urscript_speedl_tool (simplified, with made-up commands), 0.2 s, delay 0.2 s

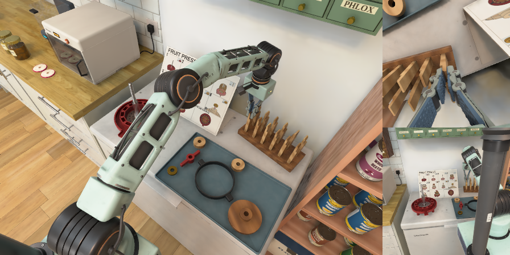R 256 679 646, 5 100 5, -68 0 73, 6. Base. Camera 815, 1 77 64, 100 -1 0

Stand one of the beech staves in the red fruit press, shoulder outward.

speedl(in_tool([0.058, 0.053, -0.142, -0.02, 0.00, -0.26]), a=5)
rq_move(255)
set_base([0.000, 0.000, 0.00])
